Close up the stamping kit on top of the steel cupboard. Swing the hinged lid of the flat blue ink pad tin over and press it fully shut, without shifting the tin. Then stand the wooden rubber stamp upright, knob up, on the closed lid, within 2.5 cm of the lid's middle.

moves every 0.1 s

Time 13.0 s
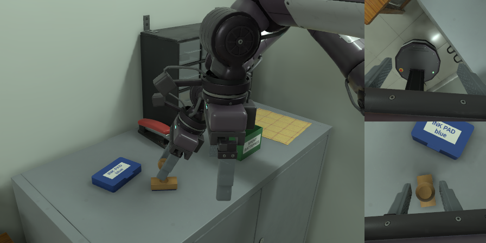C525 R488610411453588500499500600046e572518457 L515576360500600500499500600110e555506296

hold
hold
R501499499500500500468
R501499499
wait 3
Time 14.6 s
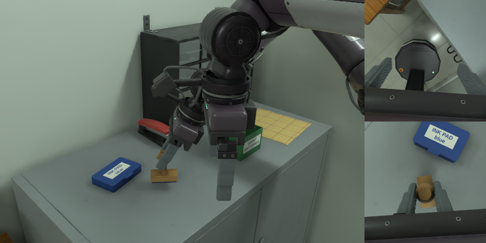C525 R488603411453588499499500600027e574516457 L515576360500600500499500600110e555506296

R501488499
R501494499
hold
hold
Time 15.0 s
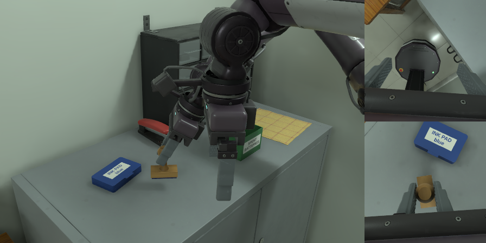C525 R488601411453588499499500600027e575515457 L515576360500600500499500600110e555506296

R494498502
R484497505
R473497508e484508496
R464497511e479510493
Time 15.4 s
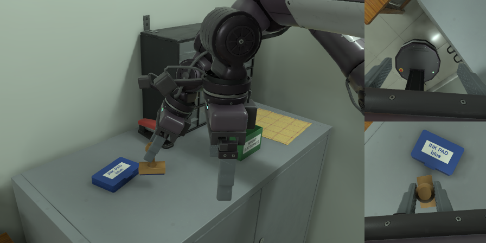C525 R479601415453588499499500600027e572517456 L515576360500600500499500600110e555506296

R458497514e477508488
R457496513e475511488
R463499511e476512488
R472503509
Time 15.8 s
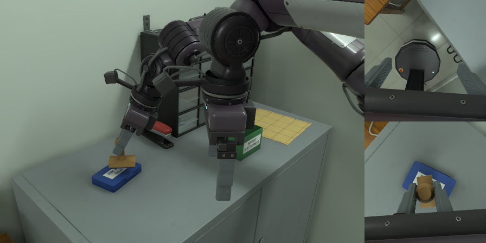C525 R461601421453589499499500600027e562521451 L515576360500600500499500600110e555506296

R485506505
R497509501
R502509499
R502506499
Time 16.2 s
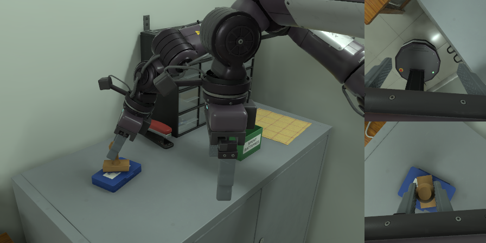C525 R459605421453588499499500600027e559523450 L515576360500600500499500600110e555506296

R501502499
hold
hold
R501501499500500500525
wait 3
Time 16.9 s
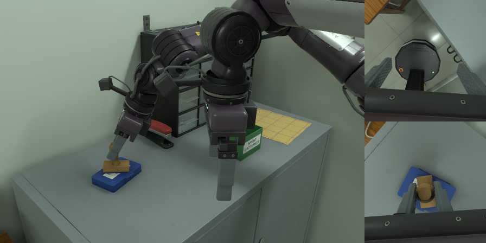C525 R458605422453588499499500600030e559523450 L515576360500600500499500600110e555506296

hold
R501498499
hold
hold
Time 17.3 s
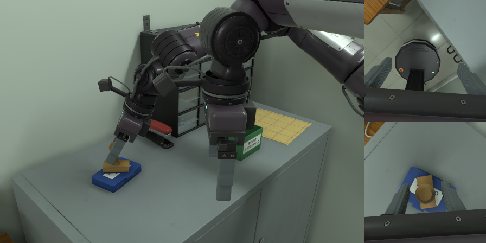C525 R458605421453588499499500600052e559523450 L515576360500600500499500600110e555506296

R503496499
R505490499
R508483500500500500508
R511476500
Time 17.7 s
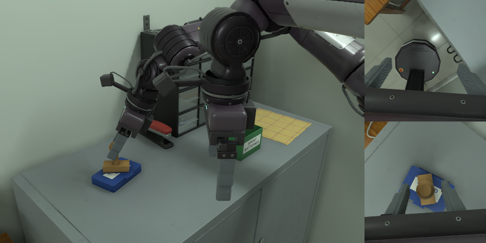C525 R460602422453588499499500600052e561522451 L515576360500600500499500600110e555506296

R514470499500500500510
R516466499
R515465499
R514466499
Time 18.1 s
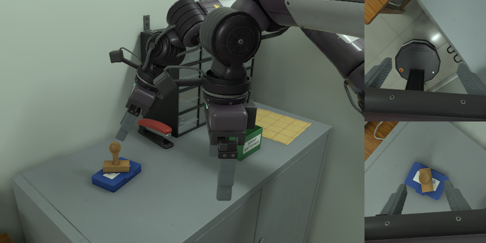C525 R466587422453588499499500600062e568516452 L515576360500600500499500600110e555506296

R512472499
R508480499
R505488499
hold
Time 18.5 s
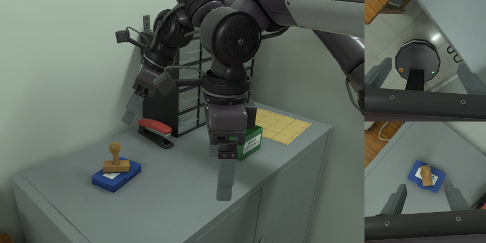C525 R470578422453588499499500600062e571513453 L515576360500600500499500600110e555506296

hold
R501499500
hold
hold
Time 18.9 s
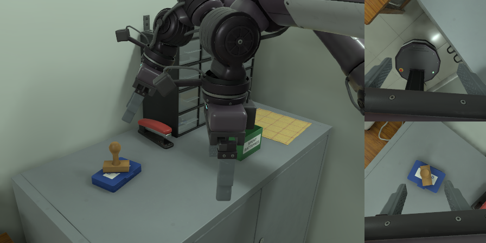C525 R470578422453588499499500600062e571513453 L515576360500600500499500600110e555506296

hold
hold
hold
hold
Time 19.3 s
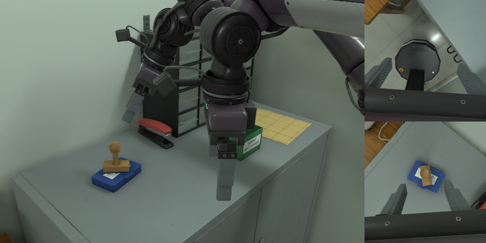C525 R470578422453588499499500600062e571513453 L515576360500600500499500600110e555506296

hold
hold
hold
hold
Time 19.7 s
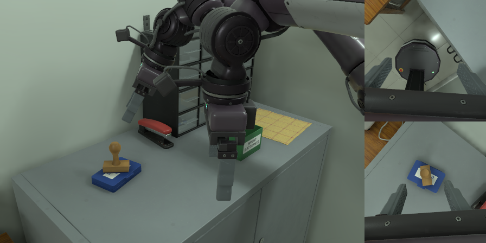C525 R470578422453588499499500600062e571513453 L515576360500600500499500600110e555506296

done
